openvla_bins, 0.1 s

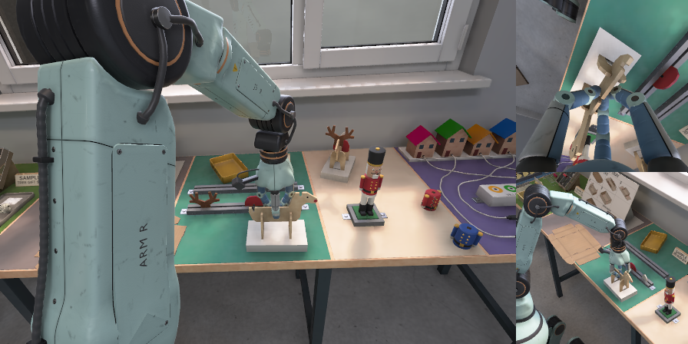R 44 96 682, 7 85 53, 5 -53 85, 0, tips 0 -10 146, 5 5 146, -5 5 145. Base. Camera 537, -5 -85 -53

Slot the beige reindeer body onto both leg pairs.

128 128 128 128 128 128 4 128 127 128 130 129 127 125 129 128 128 128 128
